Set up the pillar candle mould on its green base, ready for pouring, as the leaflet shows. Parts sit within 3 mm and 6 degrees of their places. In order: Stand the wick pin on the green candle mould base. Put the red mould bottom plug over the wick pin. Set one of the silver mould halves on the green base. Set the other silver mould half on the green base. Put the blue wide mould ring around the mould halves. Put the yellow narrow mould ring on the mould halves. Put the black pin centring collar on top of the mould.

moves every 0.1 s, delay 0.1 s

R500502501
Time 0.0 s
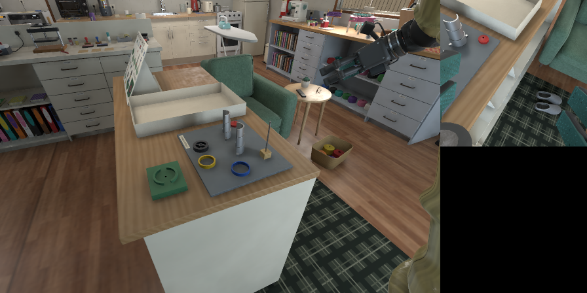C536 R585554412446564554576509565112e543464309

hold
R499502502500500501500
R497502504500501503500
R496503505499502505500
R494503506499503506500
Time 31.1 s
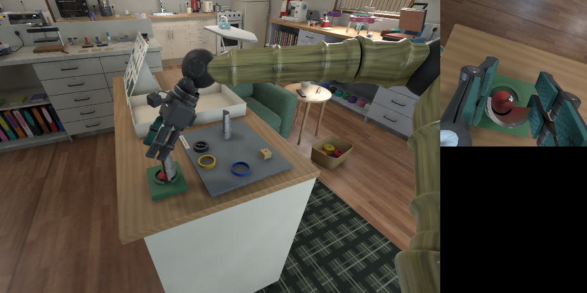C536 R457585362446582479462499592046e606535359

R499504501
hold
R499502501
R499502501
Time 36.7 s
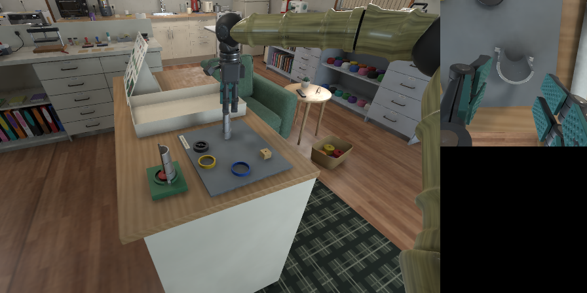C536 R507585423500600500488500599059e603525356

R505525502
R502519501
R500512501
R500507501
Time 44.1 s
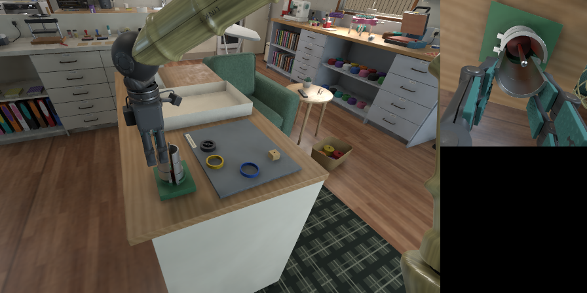C537 R461588356500600500539500408045e573477326

hold
hold
hold
hold
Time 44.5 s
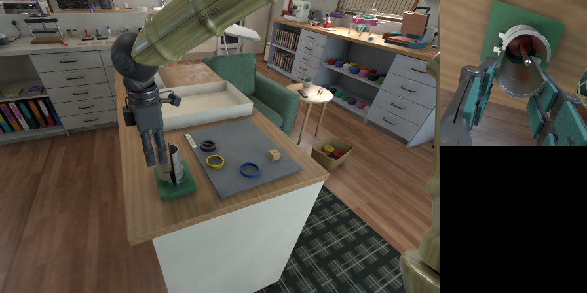C537 R461588356500600500539500408045e573477326

R501500501
hold
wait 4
R503500501
hold
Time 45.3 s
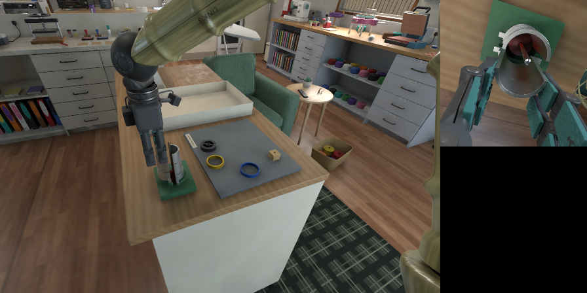C537 R461588356500600500539500408045e573477326

hold
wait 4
R503501501
R505502502
R506503503500501500500
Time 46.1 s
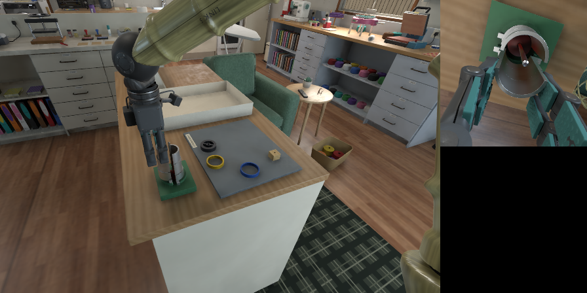C537 R462588356500600500539500408045e574477326

R506503503
R506503503
R505502503
R503502502
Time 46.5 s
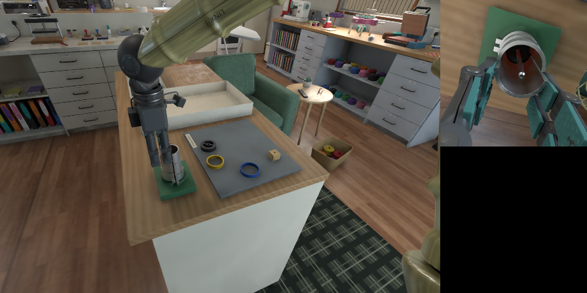C537 R464589357500600500538500407045e575477326

R502502502
R502502502
hold
R503502501
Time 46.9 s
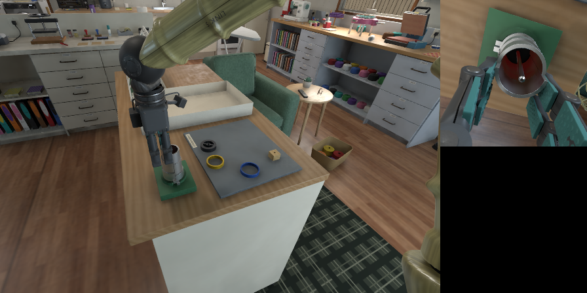C537 R464589357500600500538500407045e575478326

hold
hold
R502502502
R501503502
R501505501
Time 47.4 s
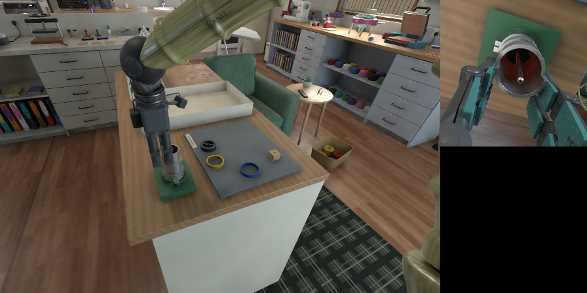C537 R464589357500600500538500407045e575478326

R501501500
R502500500
hold
hold
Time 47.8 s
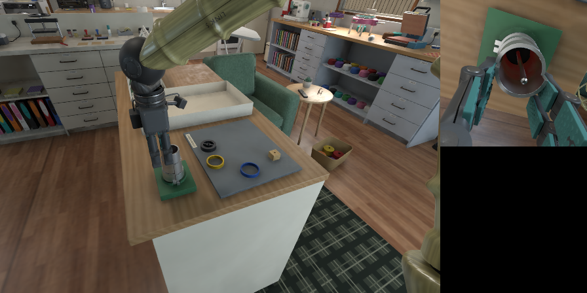C537 R464590357500600500538500407045e575478326

hold
hold
R501498502
R500496501
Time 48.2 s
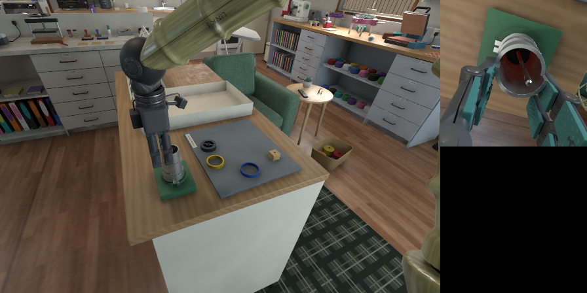C537 R464589357500600500538500407045e575478326

R499497501
R499499501
R501500501
R502500501
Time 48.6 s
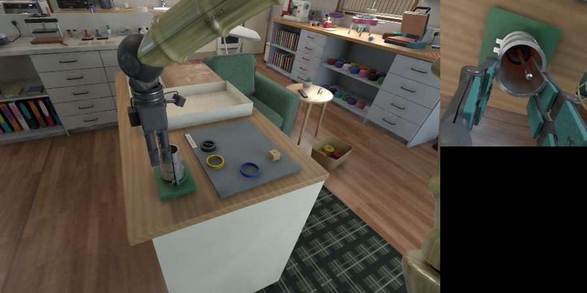C537 R463588356500600500538500407045e575477326

hold
hold
hold
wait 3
R501503502501501499500
